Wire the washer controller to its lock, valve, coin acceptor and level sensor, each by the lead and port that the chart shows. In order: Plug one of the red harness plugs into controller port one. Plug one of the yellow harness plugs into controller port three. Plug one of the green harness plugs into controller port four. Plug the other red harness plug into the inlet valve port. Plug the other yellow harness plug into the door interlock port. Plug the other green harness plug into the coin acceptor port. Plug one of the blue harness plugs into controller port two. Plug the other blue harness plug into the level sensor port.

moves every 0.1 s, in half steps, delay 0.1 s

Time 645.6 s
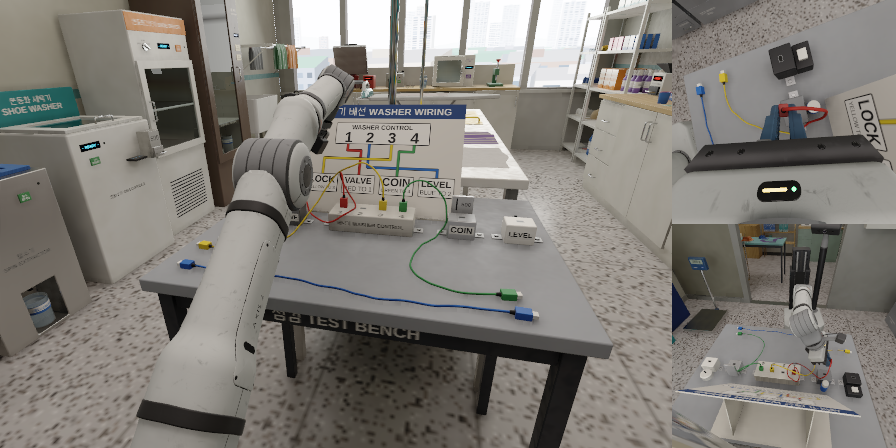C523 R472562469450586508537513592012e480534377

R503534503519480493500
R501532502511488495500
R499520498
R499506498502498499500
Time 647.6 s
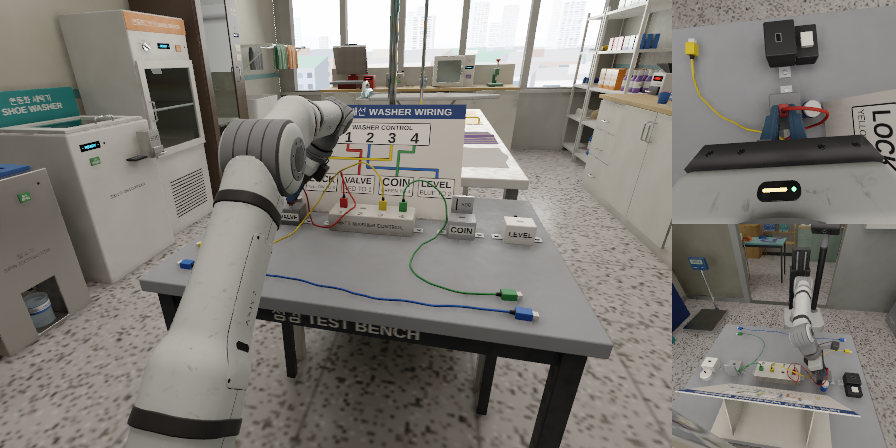C523 R472577470452586514526499597012e478527371

R498516501
R498520501
R498522501
R498522501
hold
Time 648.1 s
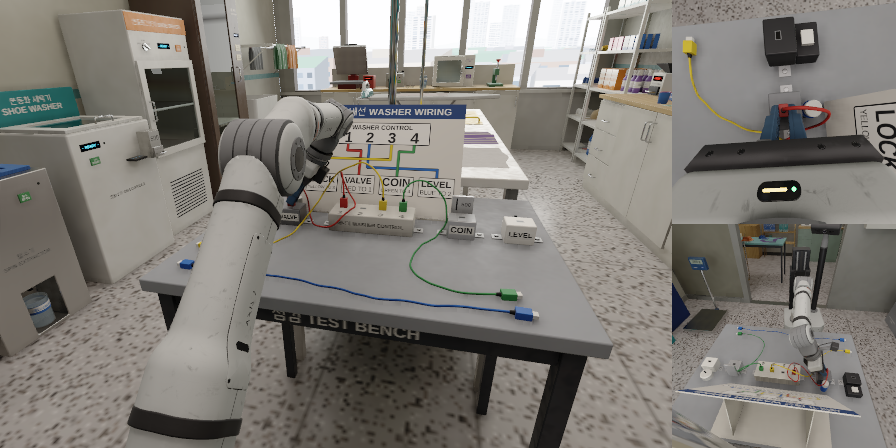C523 R472578470452586514526498597012e478527371

hold
R500506500
R500498500
R500496500
hold
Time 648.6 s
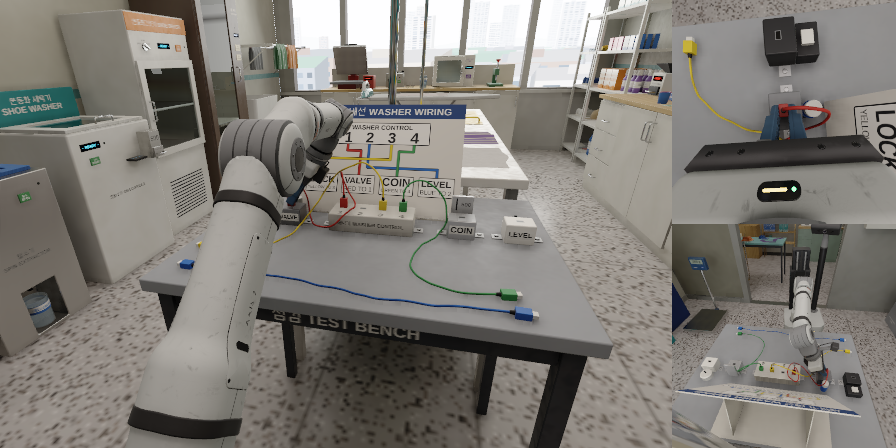C523 R472578470452587514526499597012e478527372

hold
R500498500
R500500500500500500524
hold
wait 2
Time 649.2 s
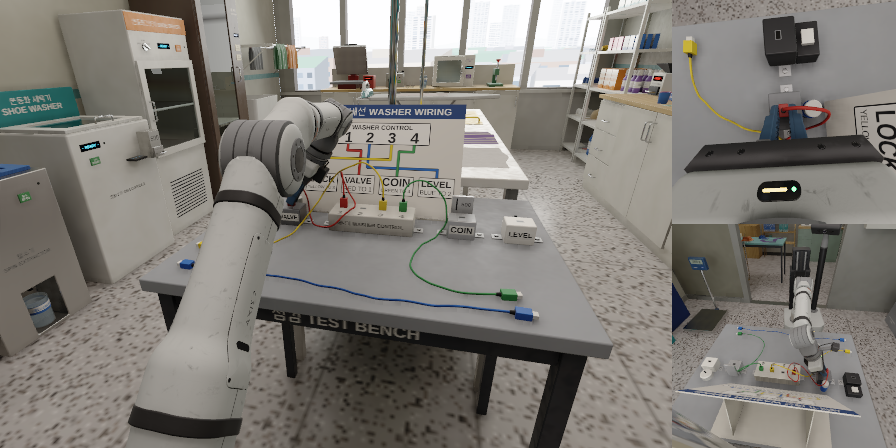C523 R472578470452587513526499597018e478527372

hold
hold
hold
hold
R511480495
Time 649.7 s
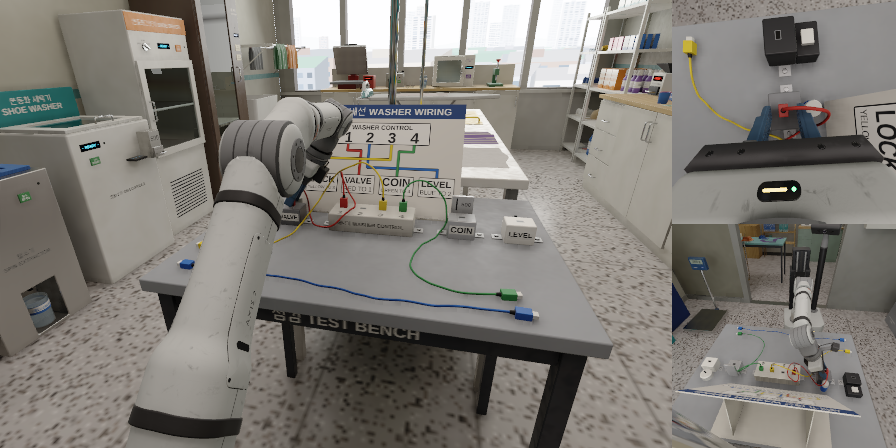C523 R472578470452587513526499597036e478527372

R521460492
R522446490494506502500
R514446490488514503500
R510452491483522507500
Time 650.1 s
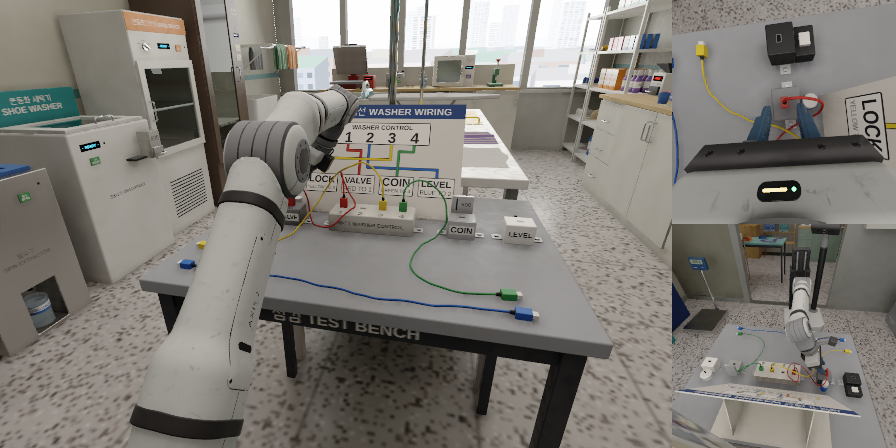C523 R476570468452587512529502596036e479528372

R504460493479528508500
R500466494477530508500
R494466491479530508500
R491466490479530508500
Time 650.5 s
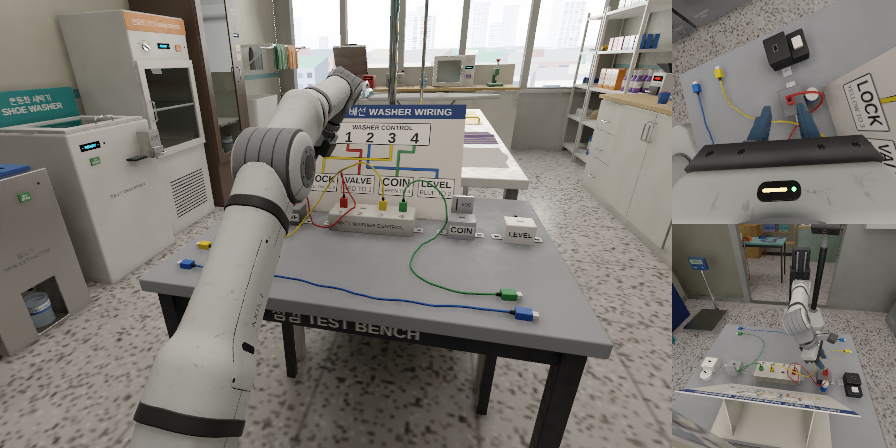C523 R477561467450586510547518586036e481530373

R487468491477530508500
R485470490477530508500
R480472489477530508500
R475474486477528506500
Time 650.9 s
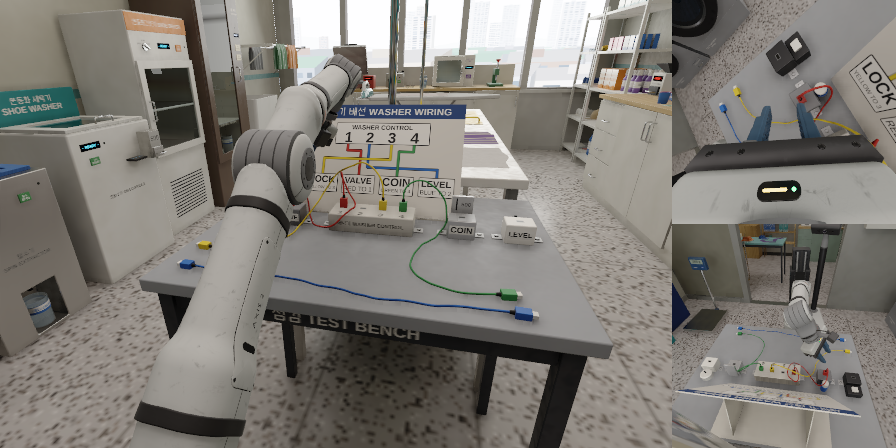C523 R474554464448585507564533569036e481531374

R475482484477528506500
R473484483479530508500
R472484481479530508500
R470488481477530508500
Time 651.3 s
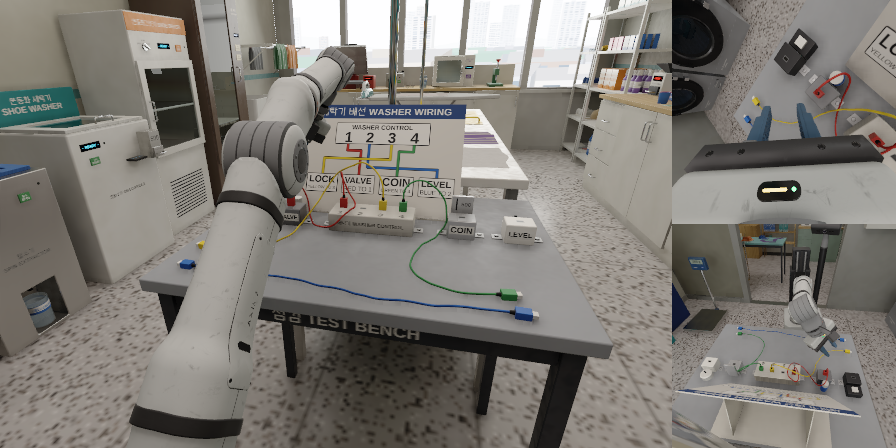C523 R468550461445583506575546547036e479528372

R470492481477530508500
R470492481479530508500
R470494481479530508500
R468496482477530506500
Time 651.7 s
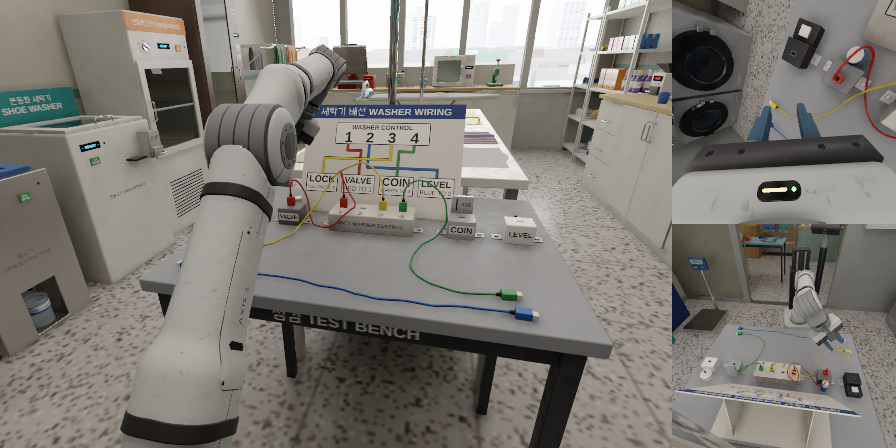C523 R462549457442581505580556521036e476522366

R468496482477530506500
R468496482479530508500
R470498481479530508500
R470498481477528508500
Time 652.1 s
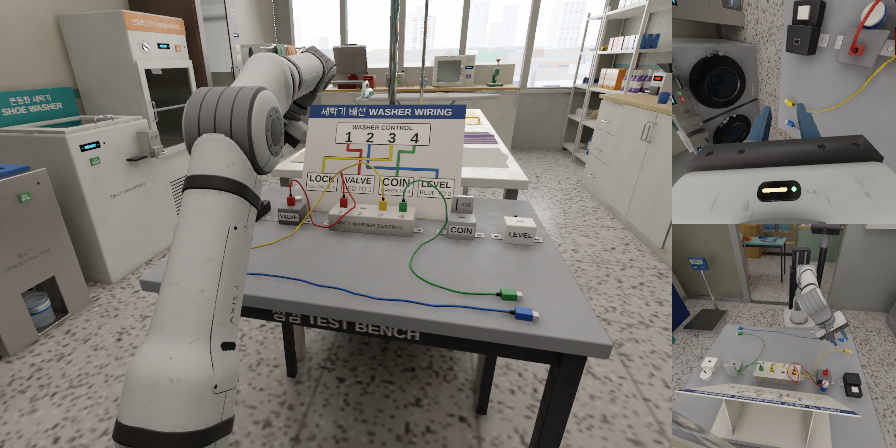C523 R455548453439579505579561493036e473516361

R471500483477528508500
R470498481479530508500
R468498482479530506500
R470498481477530506500
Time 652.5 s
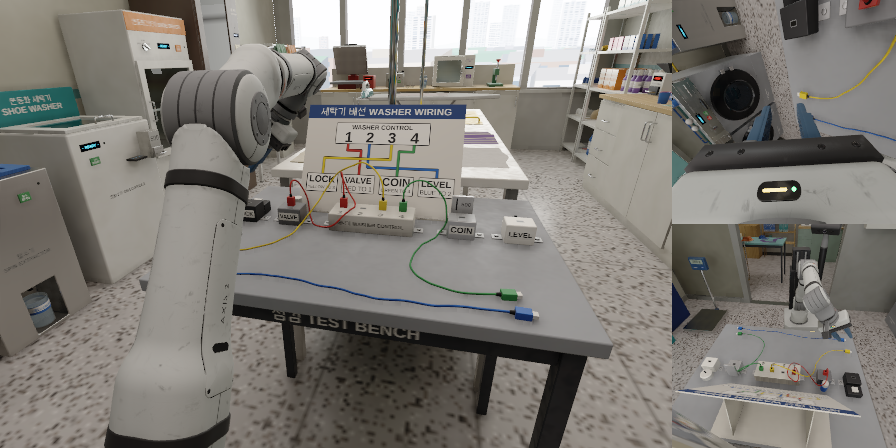C523 R449548449436576506571562467036e470512355

R471500483477530508500
R470498481479530508500
R468498482479530508500
R471500483477530508500
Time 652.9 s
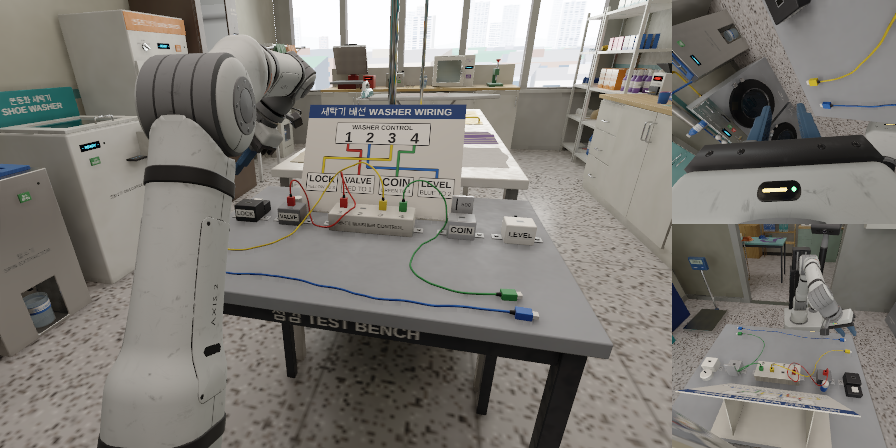C523 R442548445434574509557558442036e468508349

R473502483477530506500
R471506483479530506500
R469508484479530508500
R473510483479530508500
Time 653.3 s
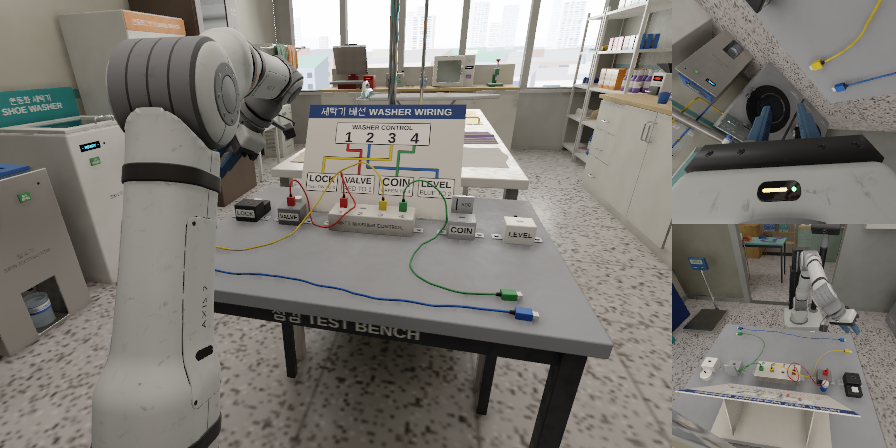C523 R436549441433573512539549422036e465505343

R475514484477528508500
R475518486477528508500
R478522489479530506500
R482526488479530506500
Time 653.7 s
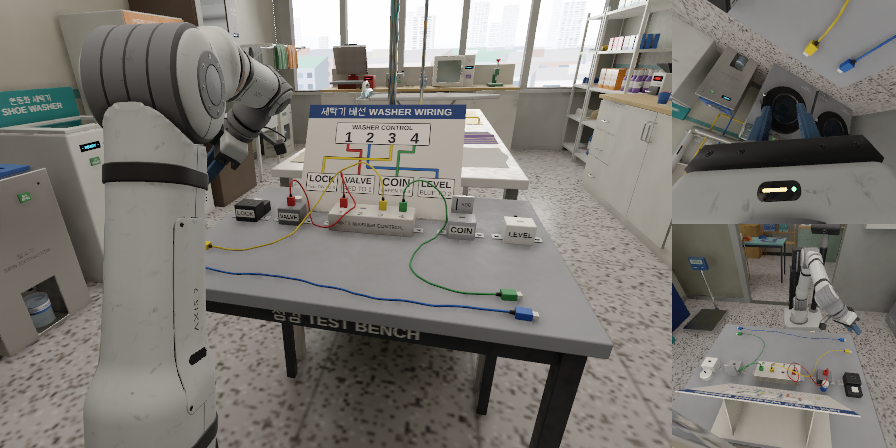C523 R430552438431571514518536409036e464503338

R485526490479530508500
R488532493477530508500
R490532494477530508500
R493532496479530506500
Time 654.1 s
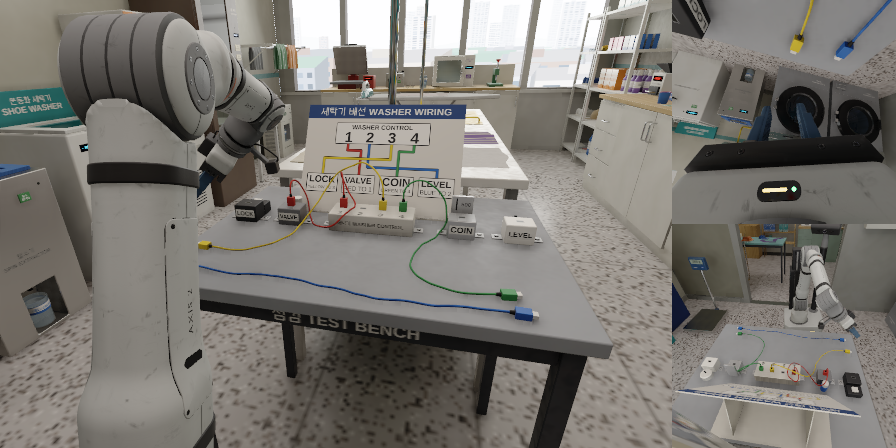C523 R427559436431570519492519402036e462501334

R495534497479530506500
R498536499479530508500
R501534502479528508500
R500522500486516504500
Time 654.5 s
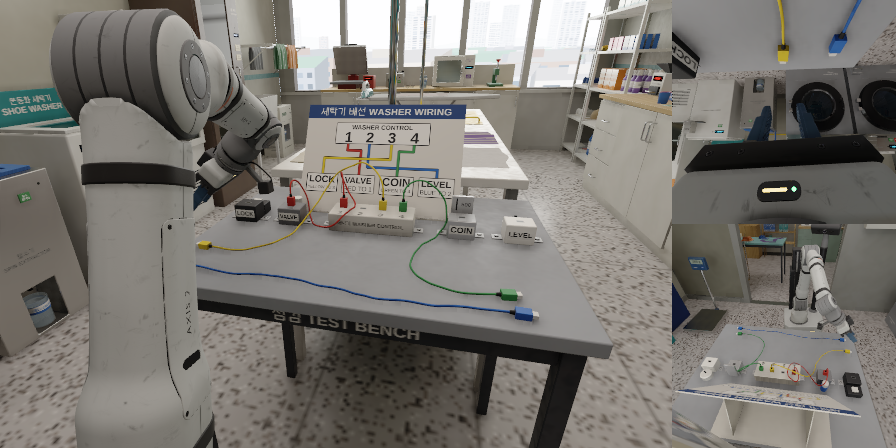C523 R426566436432570522473505404036e462501333

hold
hold
hold
hold
R500522500
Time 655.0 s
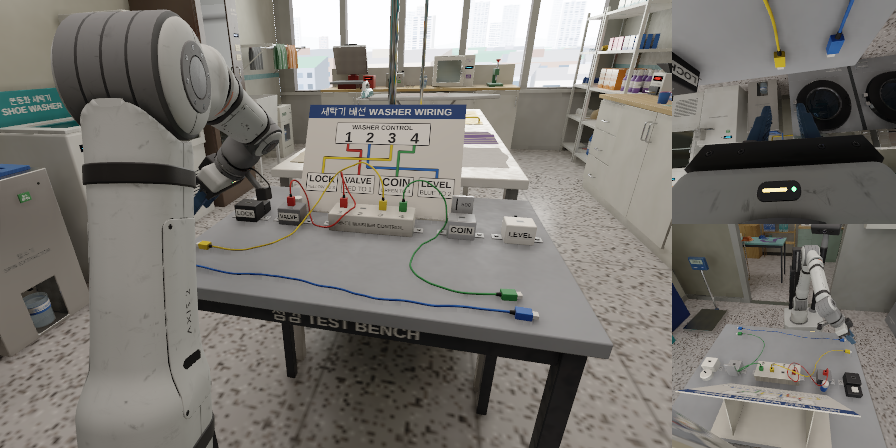C523 R426568436433571522469500405036e462501333

R502540499
R500532500
R500510500
hold
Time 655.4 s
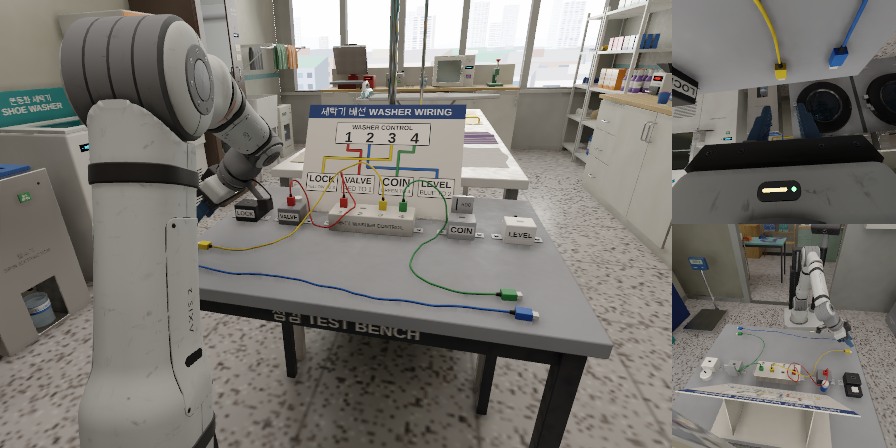C523 R426574436433571522469500405036e462502335

hold
R500518500500504500500
R500538500500506500500
R501554502500508500500
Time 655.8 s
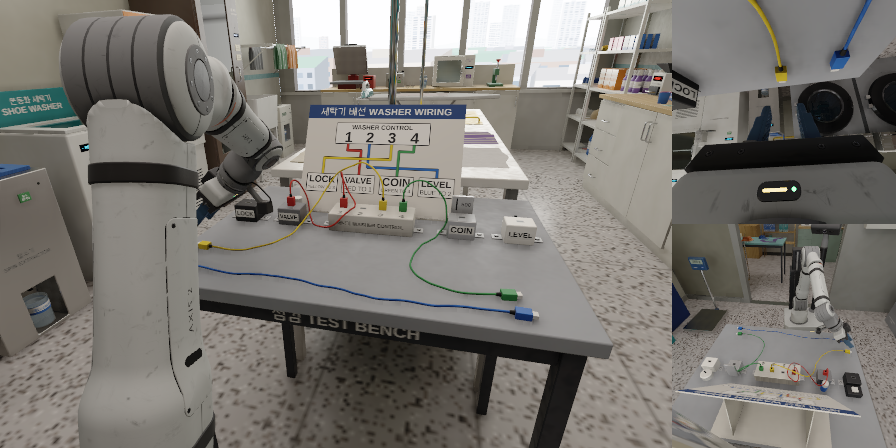C523 R426576436433571524467500406036e462502335

R501558502500508500500
R502550499
R502536499
R500524500
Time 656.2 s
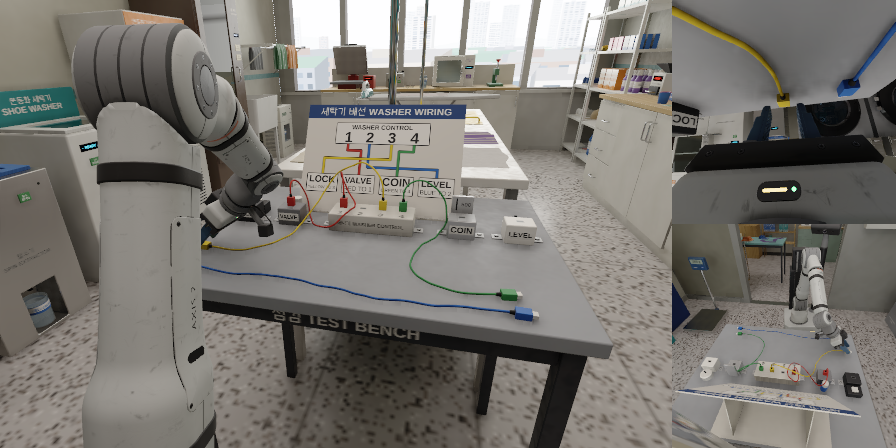C523 R427587436434571526463500407036e462503338

R499518498
R499508498
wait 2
R500502500500500500464
hold
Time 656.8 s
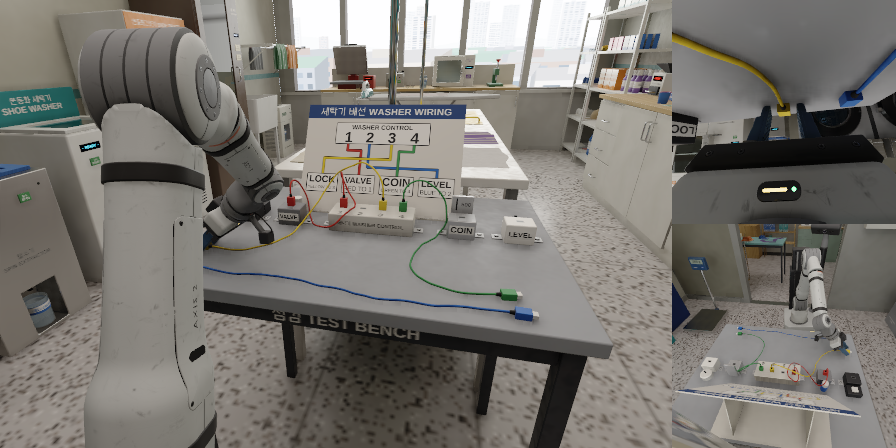C523 R427590436434570526463500407036e462503340

hold
hold
hold
hold
